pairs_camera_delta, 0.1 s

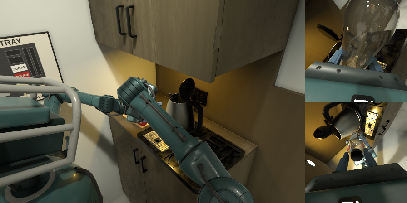R -14 19 668, 17 20 96, -44 89 -11, 45. L 21 47 790, 97 18 13, -16 97 -16, 67. Base. Camera 629, -5 -87 -49

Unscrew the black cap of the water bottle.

R: rotation rx=+0.1 ry=+0.0 rz=+0.0 grip=-25 | L: position x=+0 y=-1 z=-1 rotation rx=+0.5 ry=+0.0 rz=-0.1 grip=-6
